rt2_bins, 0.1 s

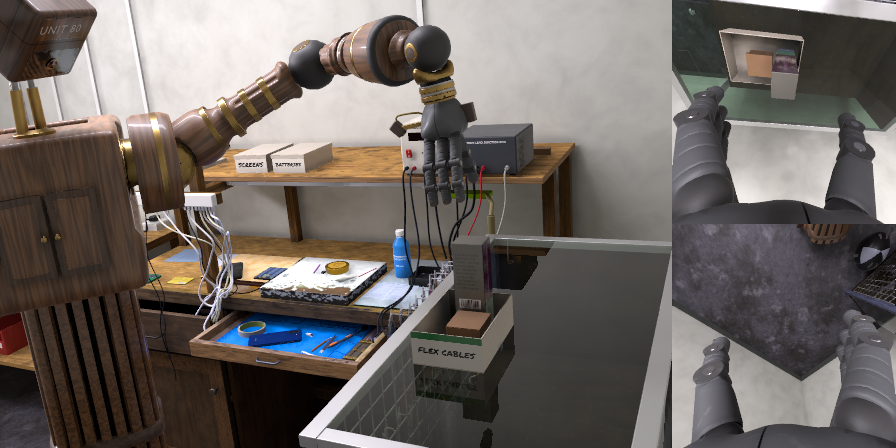R 434 -371 279, 0 0 -100, 0 100 0, 126, tips 0 -75 145, 23 74 147, 0 74 147, -23 74 147. L 473 695 271, 13 12 -98, -72 70 -1, 126, tips 0 75 145, 23 -74 146, 0 -74 146, -23 -74 147. Camera 1557 166 561, -93 26 -27, 30 95 -11

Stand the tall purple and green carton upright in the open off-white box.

1 128 128 128 128 128 128 0 128 128 128 128 128 128 128 128 128 128 128 128 128 128 128 128 128 128 0 128 128 128 128 128 128 128 128 128 128 128 128
